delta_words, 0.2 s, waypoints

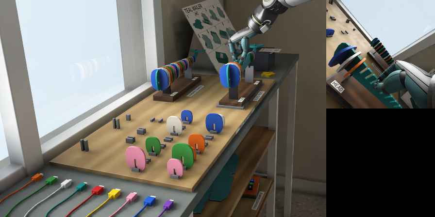R 217 321 1299, -1 100 6, -89 -4 45, 0, tips 13 32 104, 14 45 106, 6 38 52. Base. Camera 457, -2 34 94, 100 6 0

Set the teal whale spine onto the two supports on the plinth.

R down 4 away 1 tipaway 1 cw 1 tipleft 2t502511496i502488495m500500501 B499499500
